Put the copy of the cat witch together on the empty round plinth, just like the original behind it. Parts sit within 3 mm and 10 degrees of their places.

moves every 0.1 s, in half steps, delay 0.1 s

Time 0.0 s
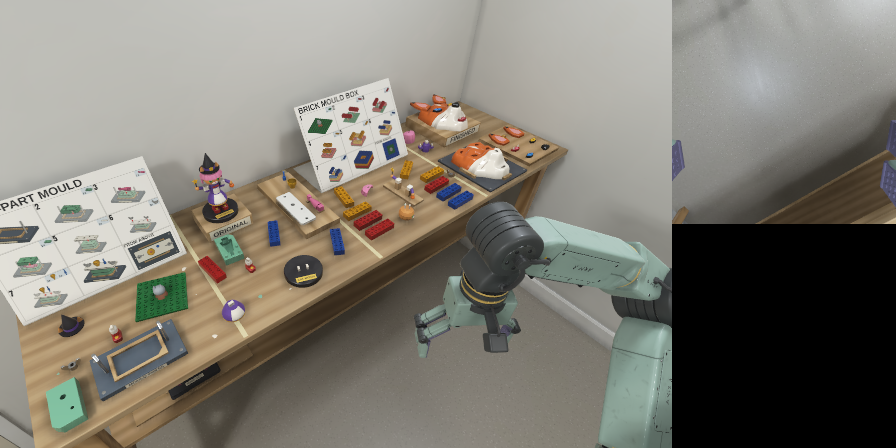C542 R549643336500600500400500498120e627626347

hold
R500496500
R500482500e500482500
R500466500e500464500
R500452500e500452500
R500444500e496450497
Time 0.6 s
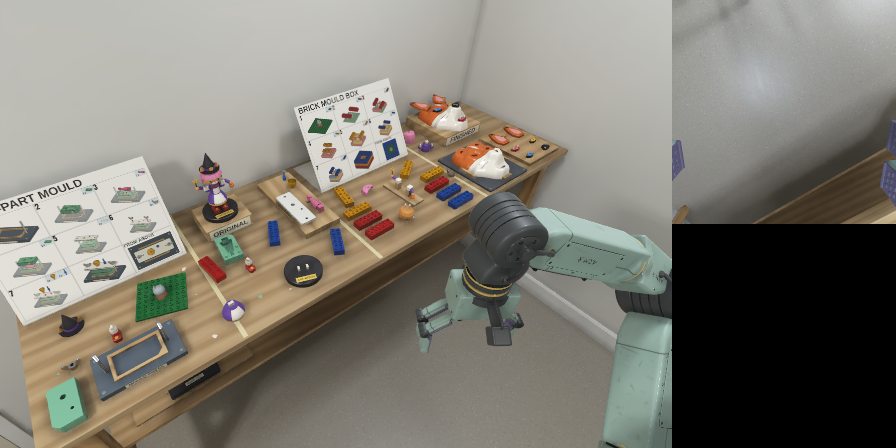C542 R549638336500600500400500498120e627622347

R500450500e497454499
R500452500e497456499
R500460500e500458500
R500460500e500458500
R500462500e501460502
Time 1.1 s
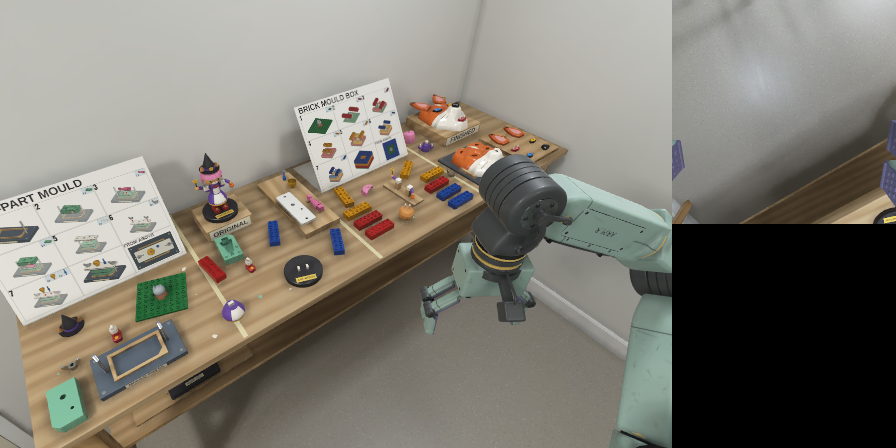C542 R549625336500600500400500498120e627610347

R500466500e504460503
R500480500e504474503
hold
hold
R500500500
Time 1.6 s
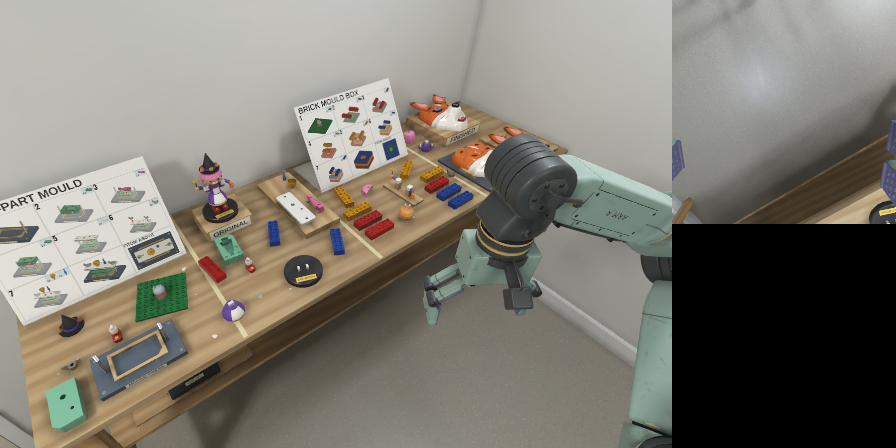C542 R549620336500600500400500498120e627603347

hold
hold
B503501502
B510505506
B520509511
B530514517
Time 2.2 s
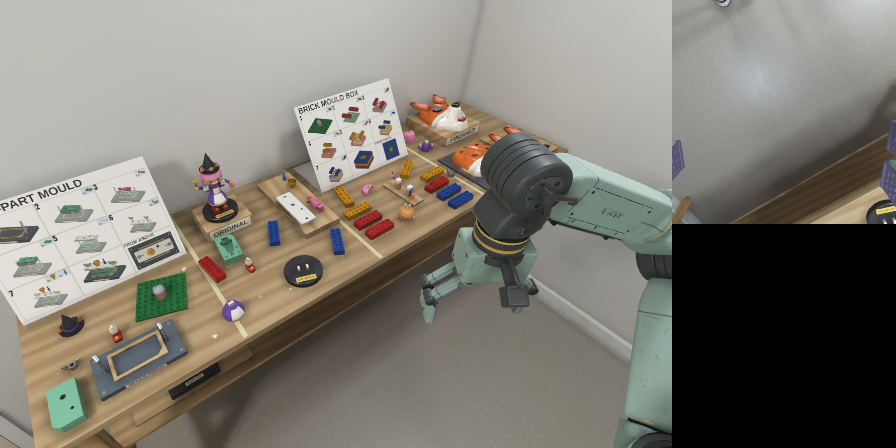C542 R547619337500600500400500497120e626603349

B538518522
B546523527
B551526530
B556528534
B561530537
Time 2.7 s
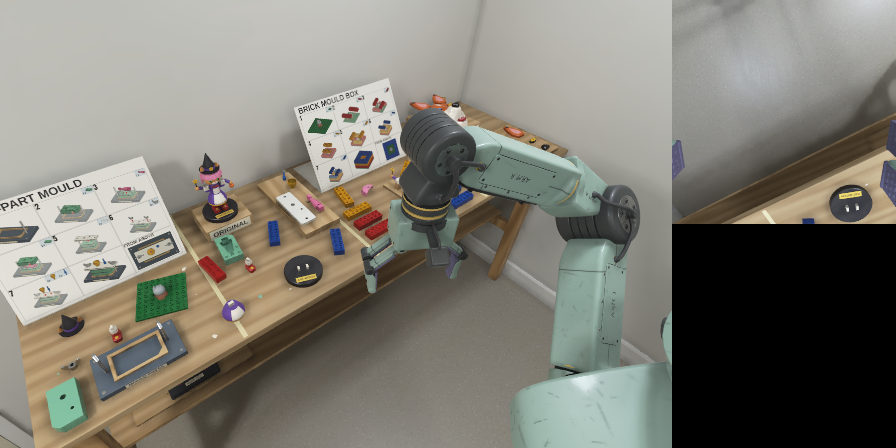C542 R525620354500600500401500488120e605603370

B562531537
B564533538
B562532537
B560530536
B557528534
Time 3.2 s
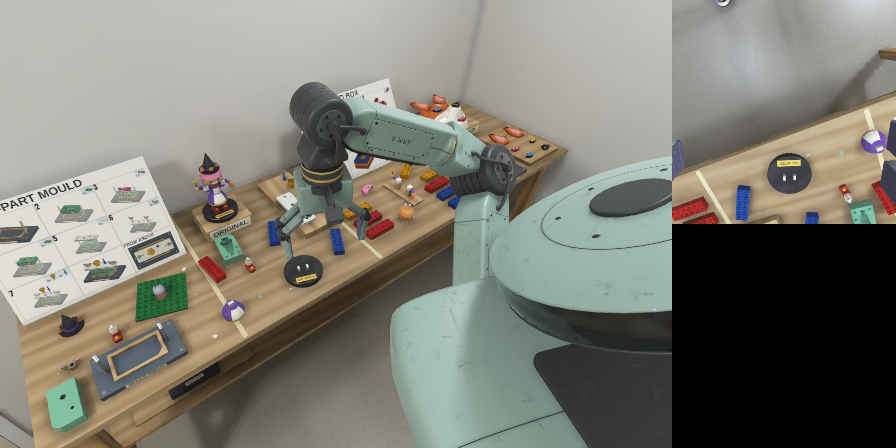C542 R490620374500600500403500475120e567603401

B553526531
B547523528
B539519523
B530514518
B522510513
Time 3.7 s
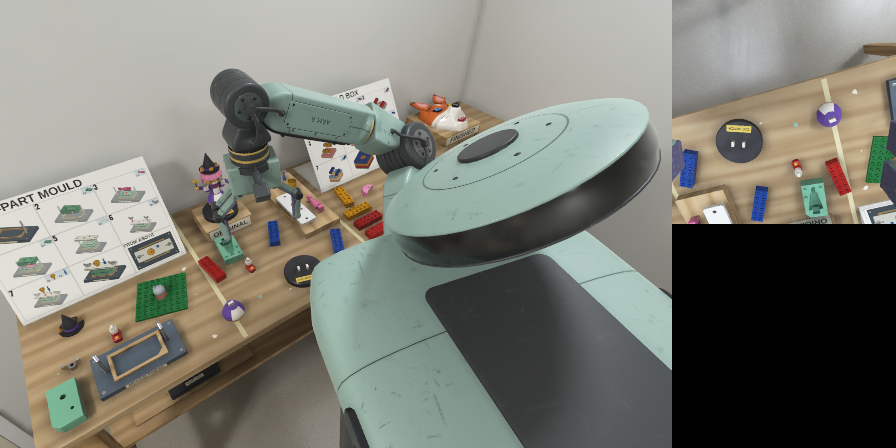C542 R462620386500600500406500465120e534603421

B512506507
hold
hold
hold
hold
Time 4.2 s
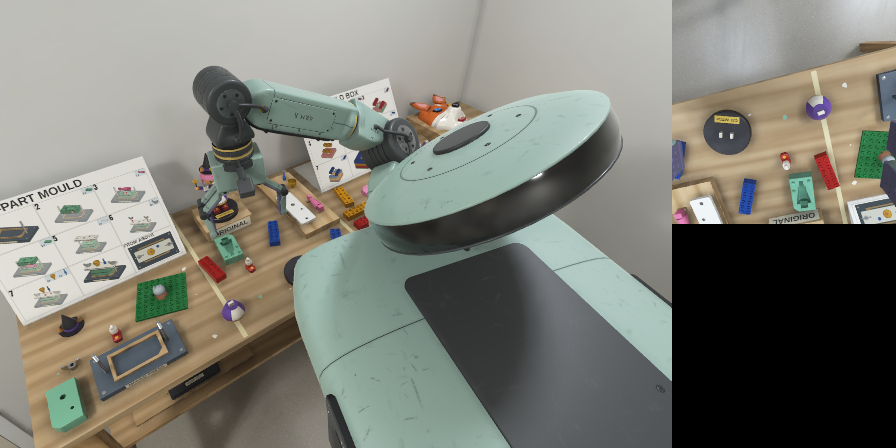C542 R457620388500600500407500463120e526603426

hold
hold
hold
R492510518500508500460
R482524539500516500460
R472542565500532500460
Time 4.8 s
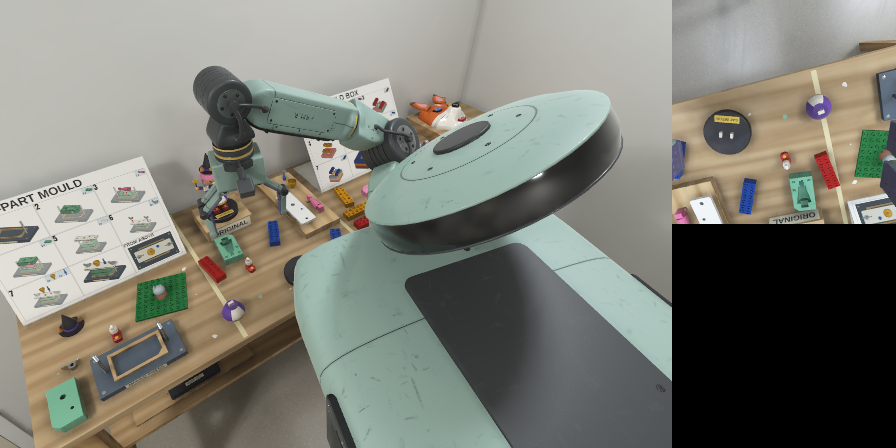C542 R456620389500600500406500465119e526603426

R465556583500548500460
R459566597500562500460
R459570600501568502460
R456572603501574502460e495532521
R457572601501574502460e485534522
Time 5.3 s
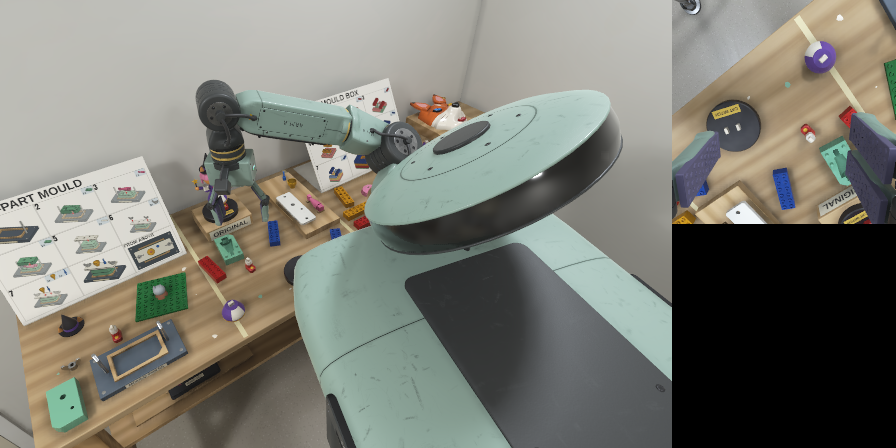C542 R447635410501600499400501509079e529607429

R457580596501572502465e484530518
R462590589503568501500
R471602568503558501500
R478618548503546501500
R489620522501526502500
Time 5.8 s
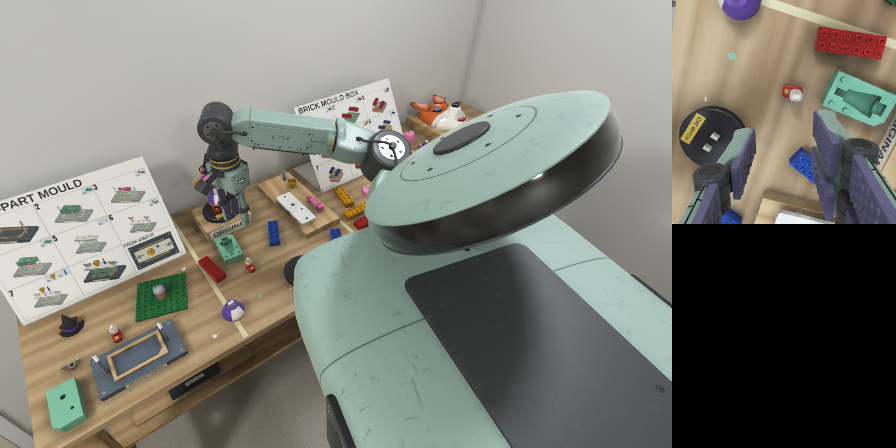C542 R437657433501600499423501564035e525615434

R497614506
R500592500
R499562498
R499532498
R500514500
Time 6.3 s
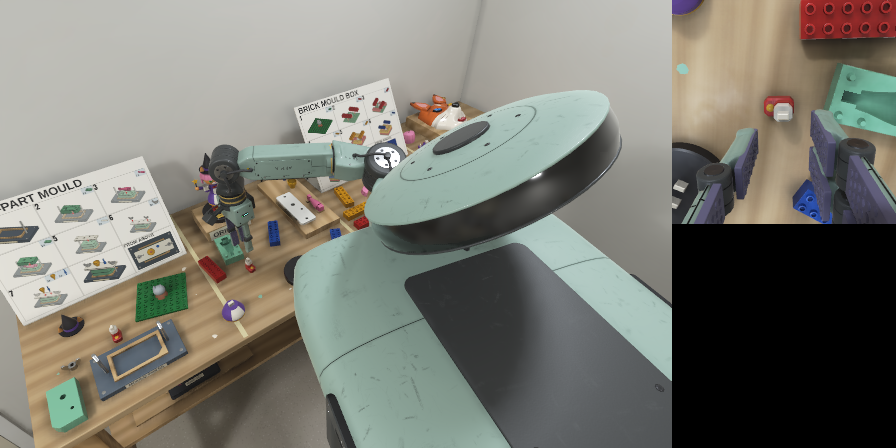C542 R436683436500600500431500573035e526626438

hold
hold
hold
R502518499
R502536499500498500500
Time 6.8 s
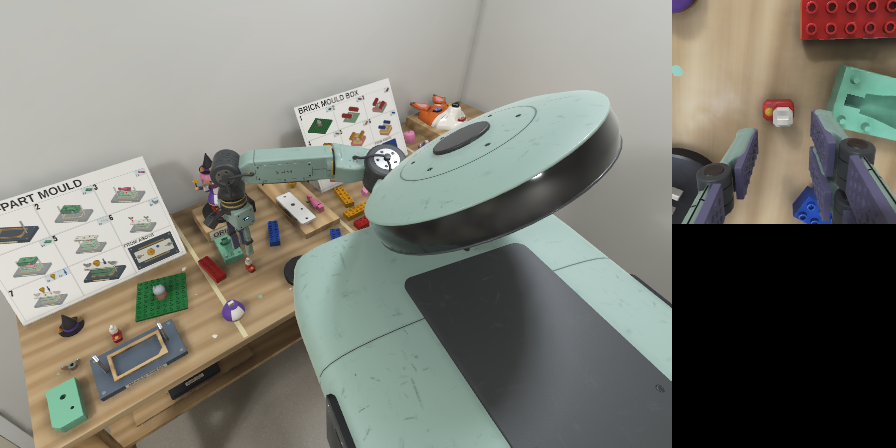C542 R436685436500600500431500573035e526627438

R500554500
R500560500
R500554500
R500540500
R500522500
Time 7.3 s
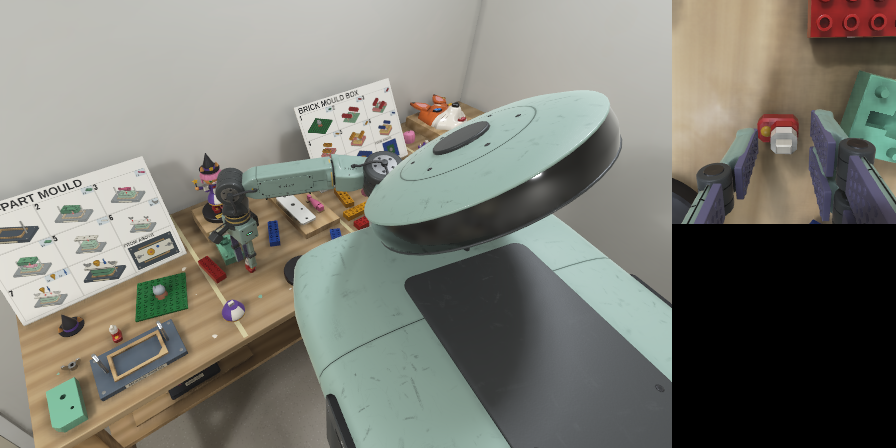C542 R436698436500600500431500572035e526632440

hold
hold
hold
R500500500500500500477
hold
hold
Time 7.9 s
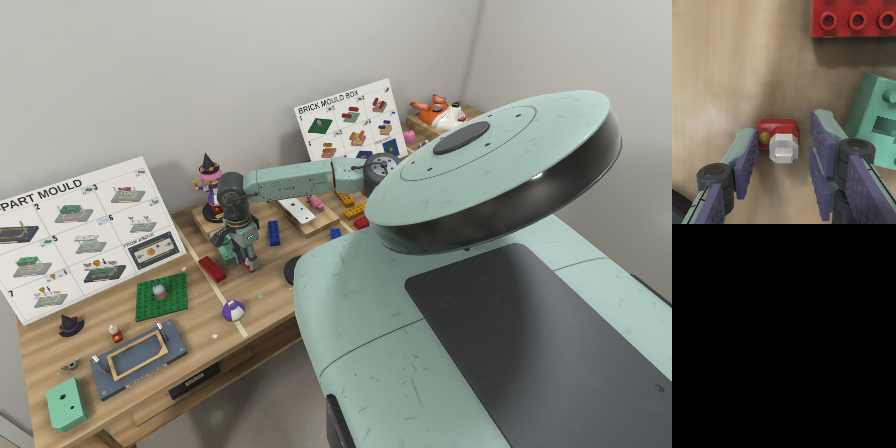C542 R436700436500600500431500572033e526634441

hold
hold
hold
hold
hold
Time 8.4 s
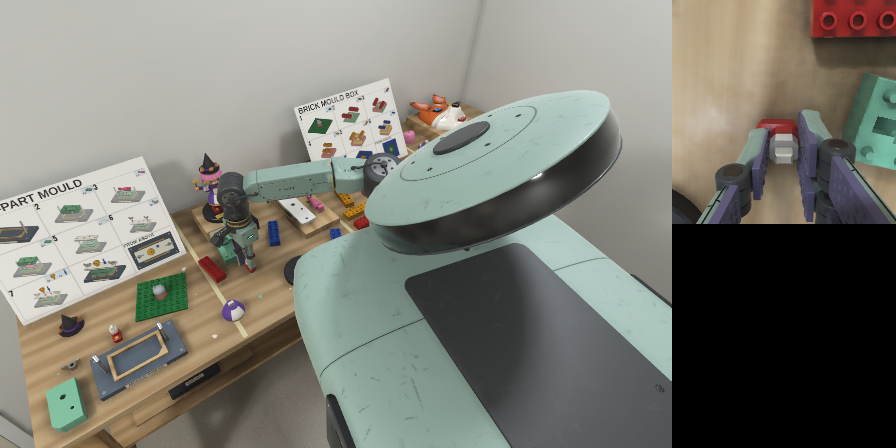C542 R436700436500600500431500572018e526634441

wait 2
R500486500
R500464500
R504442500
R512426498500502500500
R538426495500510500500
R573436492500522500500
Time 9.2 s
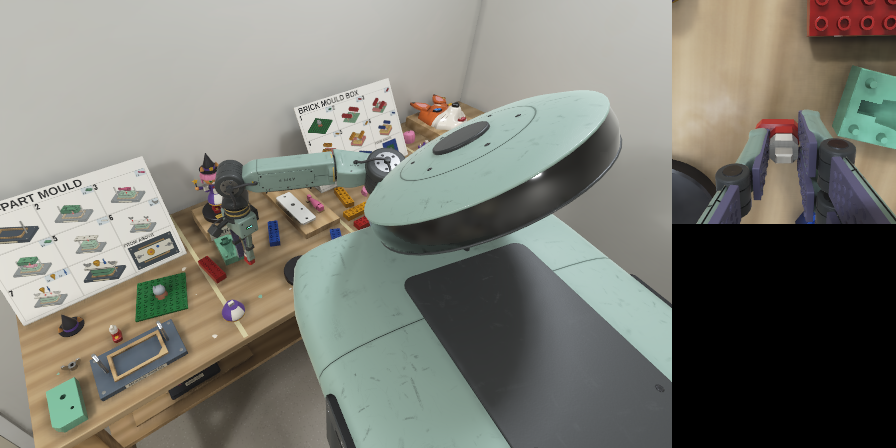C542 R437689436500600500431500572018e528629439

R603450492500532500500e596494484
R618462491499540498500e612508480
R620480490499542498500
R614496488499538498500
R597520491499532498500
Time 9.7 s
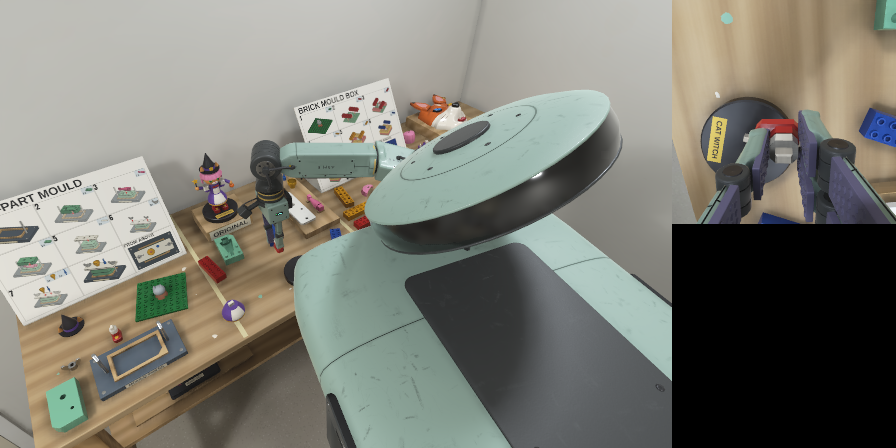C542 R462677434499600501454499589018e552625433

R570548494497524499500
R538564498497514499500
R515560499499506498500
R504544500
R500522500
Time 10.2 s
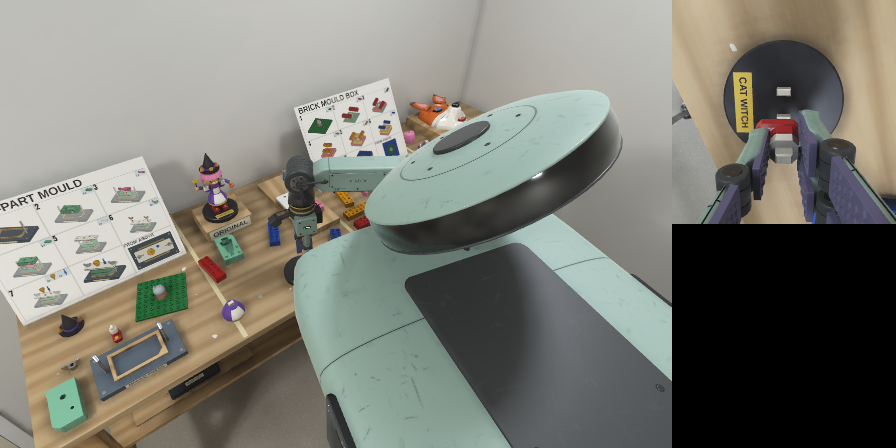C542 R478688433500600500471500596018e568630428

R500508500
hold
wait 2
R498502501
R500508500
R501510502
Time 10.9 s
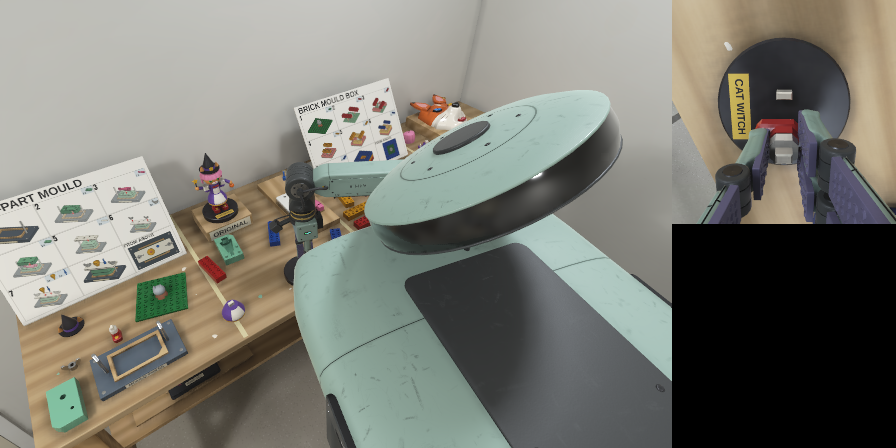C542 R478691433500600500471500596018e568631428

R501510502
R500510500
R499510498
R500510500
R500508500
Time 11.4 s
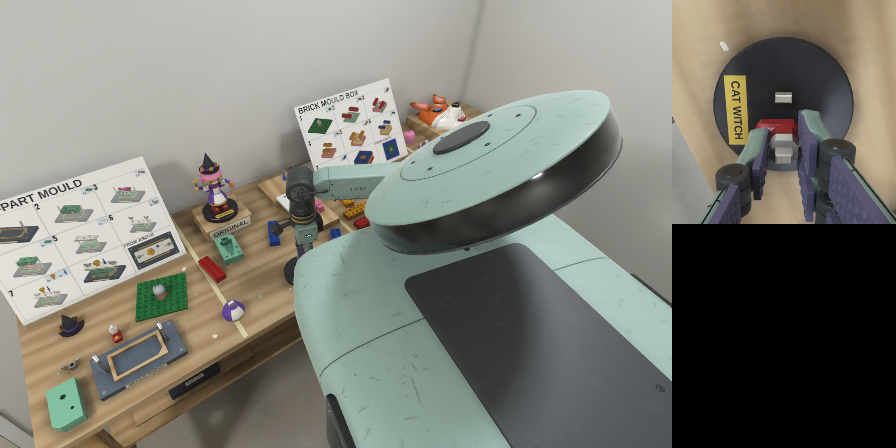C542 R478694433500600500471500596018e568632429

R500510500
R500510500
R500508500
hold
hold
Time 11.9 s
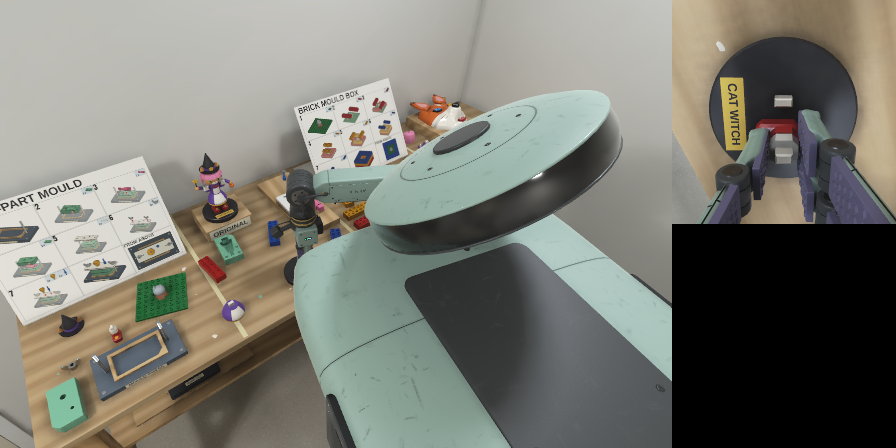C542 R478696433500600500471500596018e568633429

R500502500498500501513
hold
R500500500500500500500
hold
hold
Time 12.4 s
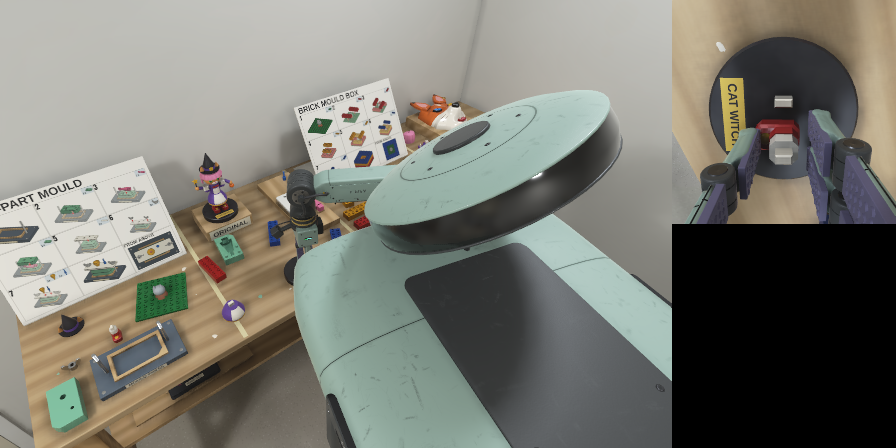C542 R478696433500600500471500596031e568634429

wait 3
R500488500
R500464500
R491448496
R474444489
R445456478500498500500
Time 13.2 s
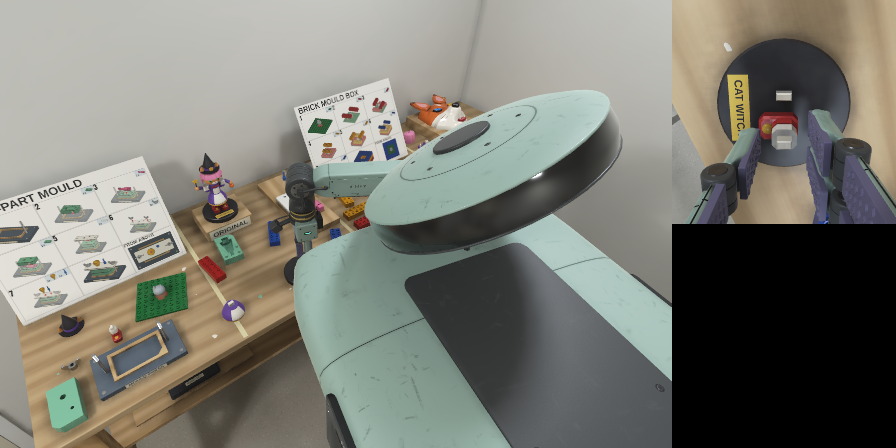C542 R477690432500600500471500596031e567630428

R415470464500496500500
R390480453500494500500
R381488448500494500500e373504542
R379492445500492500500e365518537
R377496446498492501500e366510522
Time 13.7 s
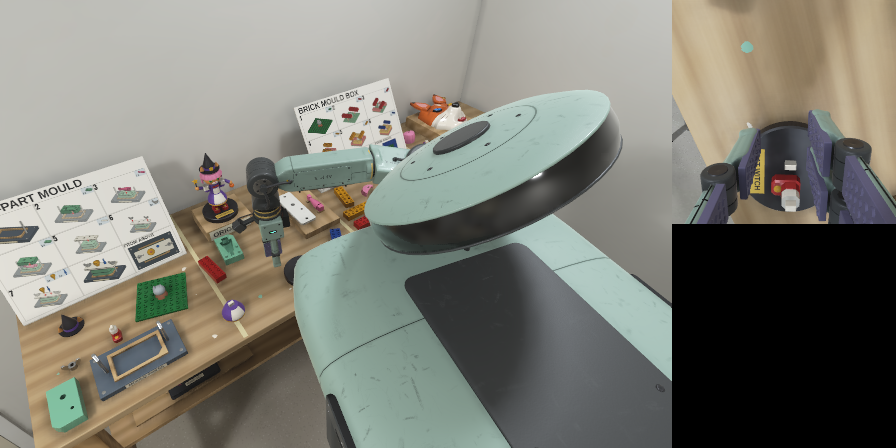C542 R455682423500600500468500595031e544625436

R380494447501492502500e368492503
R381492448501492502500
R378494448501492502500
R378494448499492503500
R378494448499492503500
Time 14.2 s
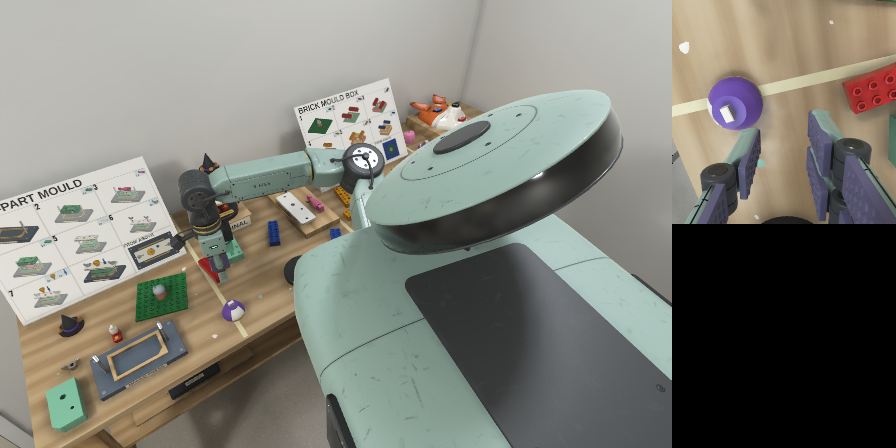C542 R423680409501600500461501592031e509625436

R378492448501492502500
R379494449501492502500
R376494447501492502500
R379494449501494502500
R379494449500494504500
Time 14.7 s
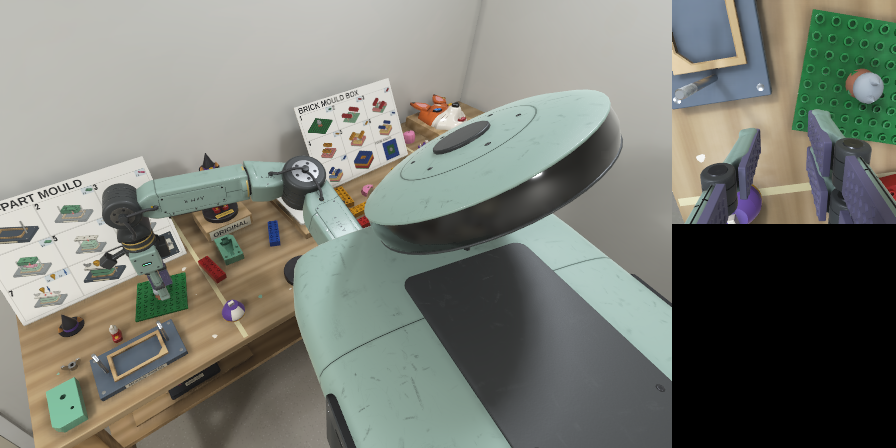C542 R392679395501600499454501589031e477626423

R386500453500494504500
R395510457501494502500
R419522469
R453534485
R478532498
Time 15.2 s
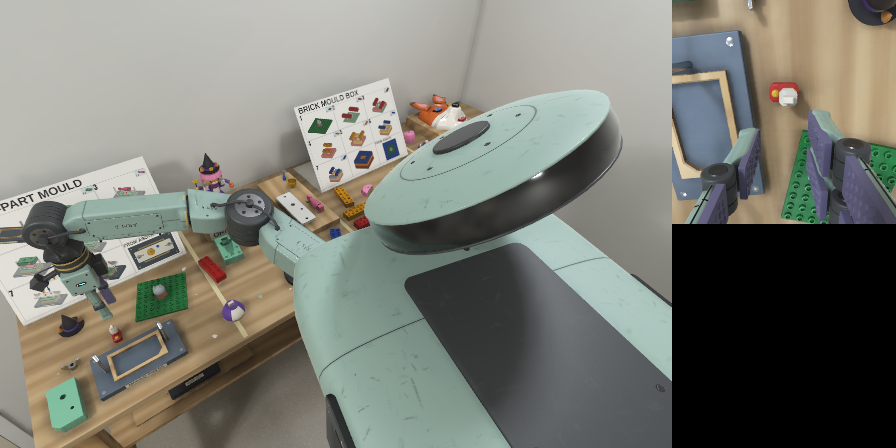C542 R365680382501600499450502587031e452631400

R495520503
R499508503
hold
hold
hold
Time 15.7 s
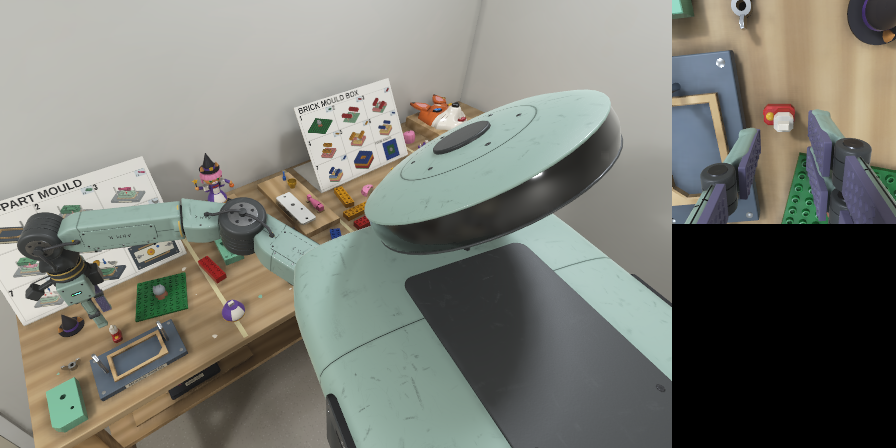C542 R362685381500600499450501587031e450634399

hold
R500516500501498502497
R502536499
R503556501
R500562500
R500554500
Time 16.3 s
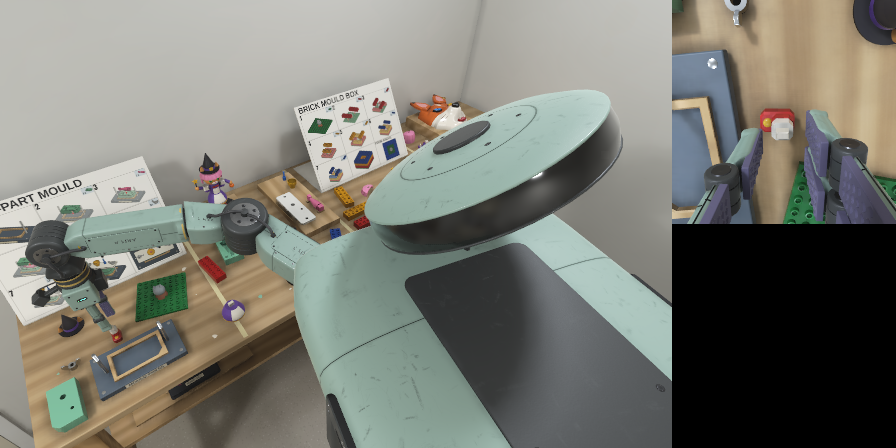C542 R362691381499600500449500586028e451636401

R500540500
R500522500
hold
hold
hold
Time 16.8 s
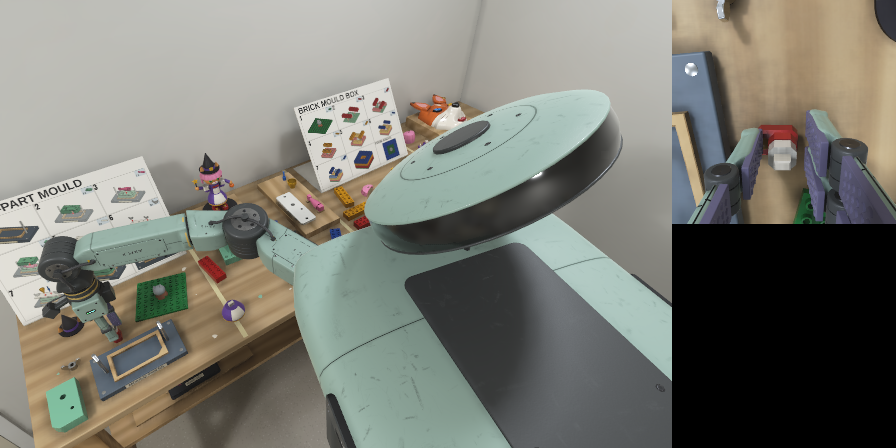C542 R362700381499600500449500586028e451641403

R500498500500500500484
hold
R500500500
hold
hold
hold
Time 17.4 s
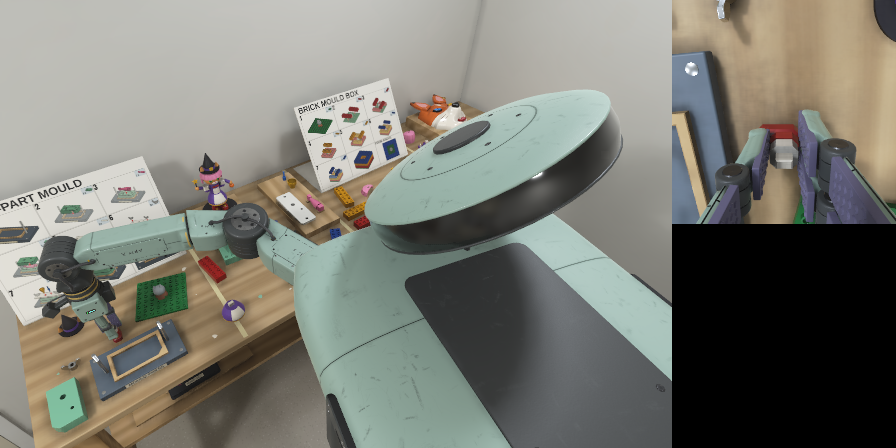C542 R362700381499600500449500586018e451640403

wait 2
R500488500
R500466500
R500438500
R503416501
R518414508
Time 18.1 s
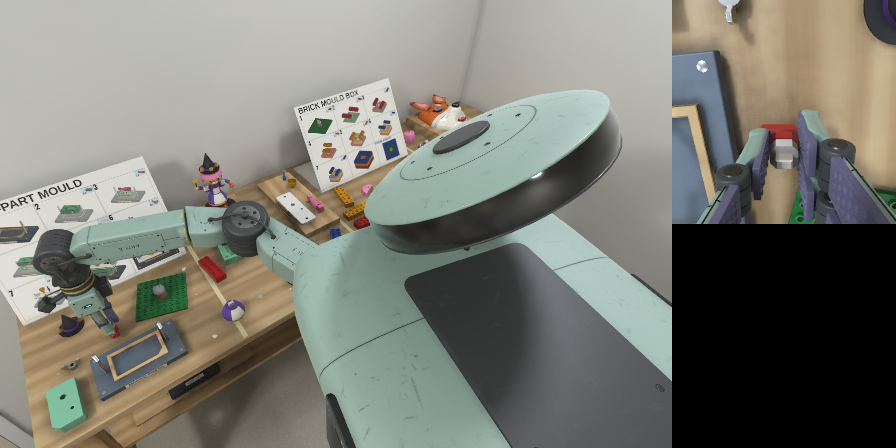C542 R362693381499600500449500586018e451637402

R539422518502502499500
R567448532
R594472543499504498500
R609490550497506499500
R615496553499508498500
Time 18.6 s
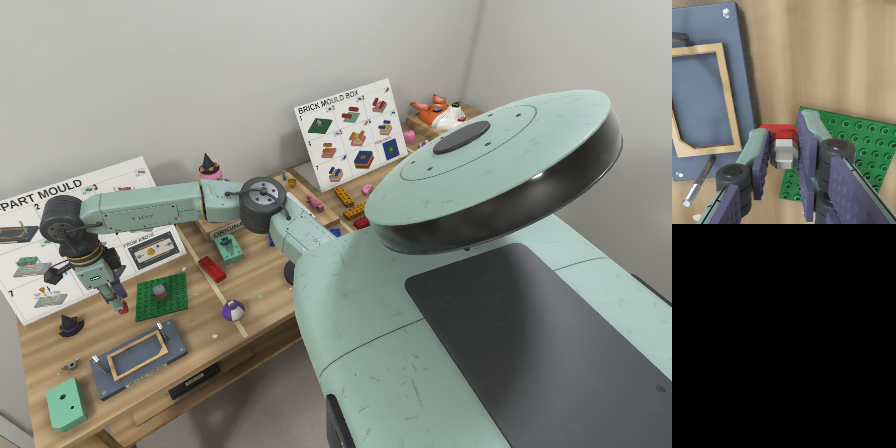C542 R375677387499600501451499587018e462627411

R617502553498508496500
R614504552498508496500
R617504553499508498500
R619502552499508498500
R617502553499508498500
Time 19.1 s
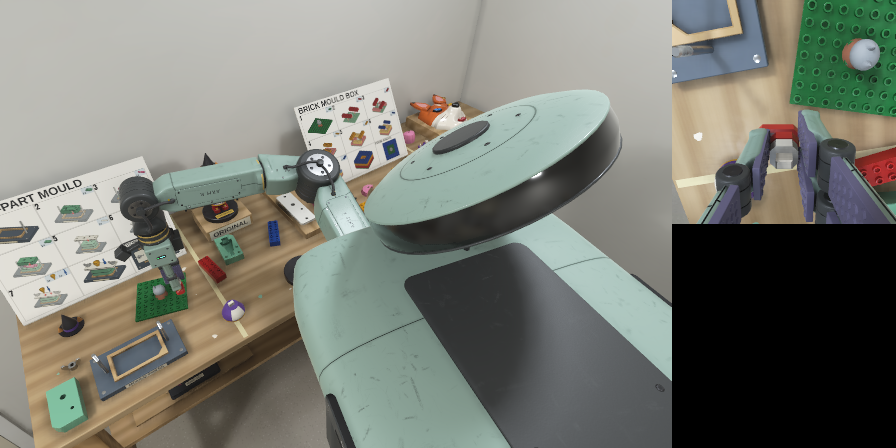C542 R405677401499600501457499590018e490623430

R614504552498510496500
R614504550498510496500
R614504552499508498500
R614502552499508498500
R614502552499508498500
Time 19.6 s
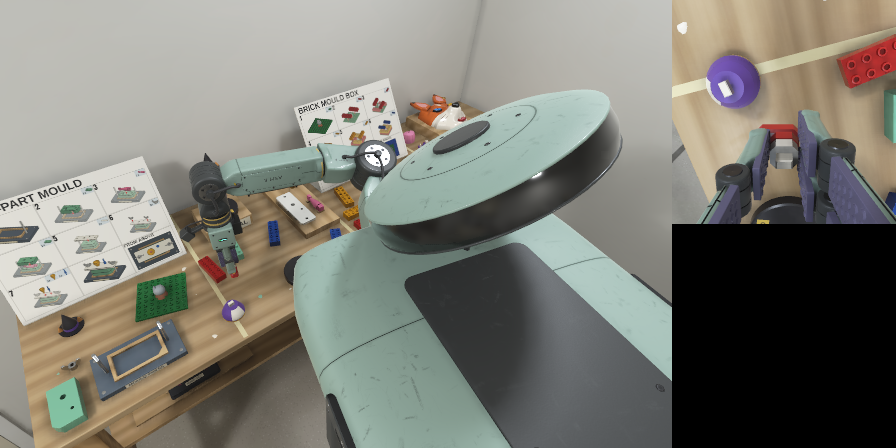C542 R435677414499600500464499593018e522623437

R614506552499506498500
R614510552499506498500
R600522546499506498500
R579540537
R552552524501504497500
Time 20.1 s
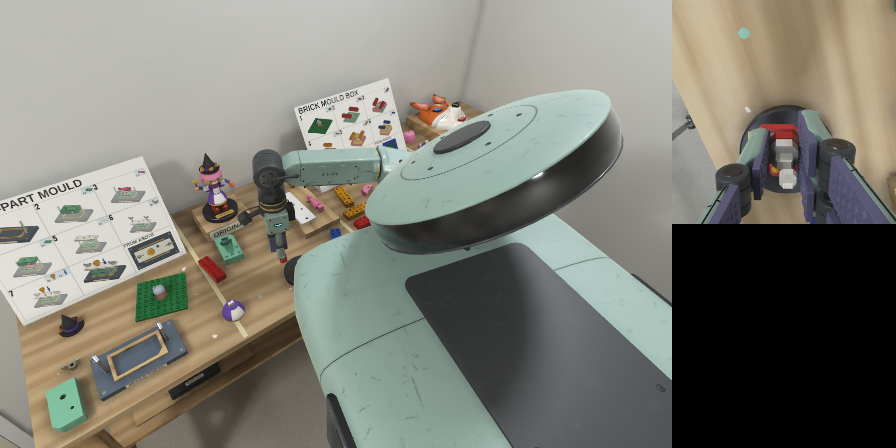C542 R464679427500600500470500595018e553628434

R525552512
R506540503
R500522500
R500506500
hold
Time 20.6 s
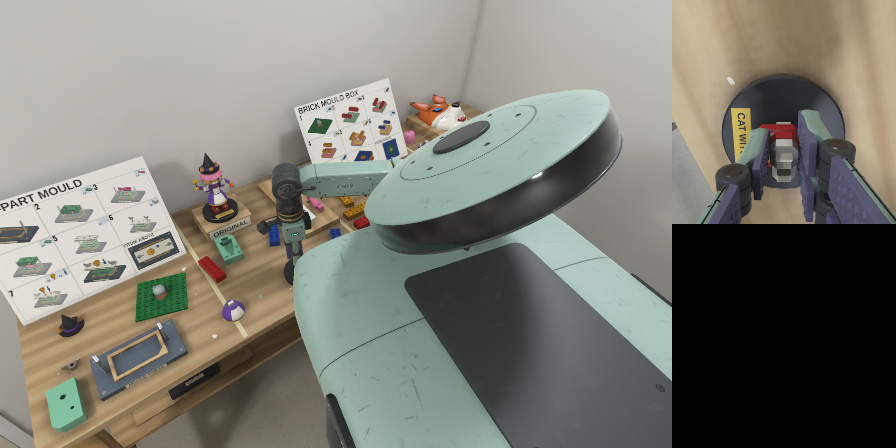C542 R471690431501600500471500596018e560634433

R500500500
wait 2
R500502500499500503500
R502508499499498503500
R502512499499498503500
R500512500
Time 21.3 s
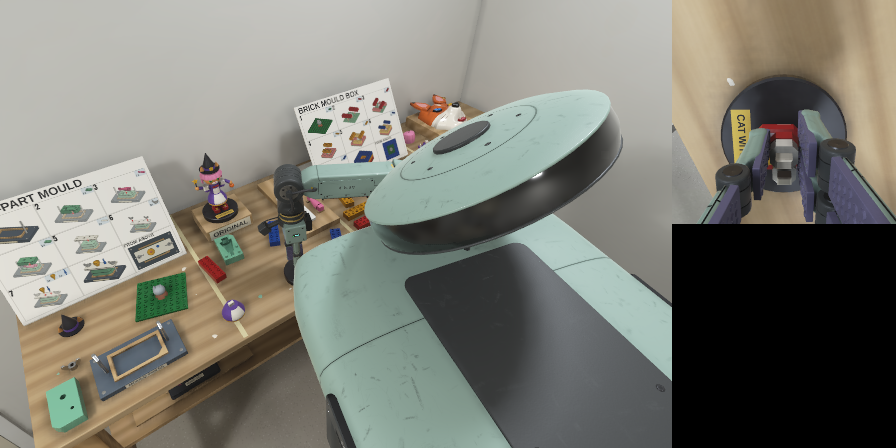C542 R471691430499600500471500596018e561635433

R500510500
R500510500
R500512500
R500512500
R500510500
